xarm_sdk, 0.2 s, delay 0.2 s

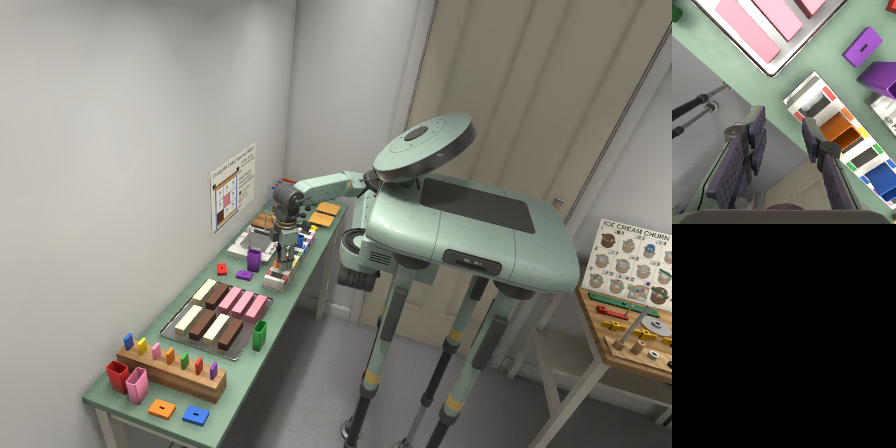R 478 -44 147, 0 -1 -100, 71 -70 1, 38. Base. Camera 144 909 947, 16 -83 -53, -95 -27 14
arm.set_servo_cartesian([478.4, -44.3, 146.7, 179.5, 0.2, 45.2])
arm.set_gripper_position(271)
base.move(0.0, 0.0, 0.0)

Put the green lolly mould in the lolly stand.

arm.set_servo_cartesian([466.0, 54.3, 146.5, 179.9, 0.1, 62.1])
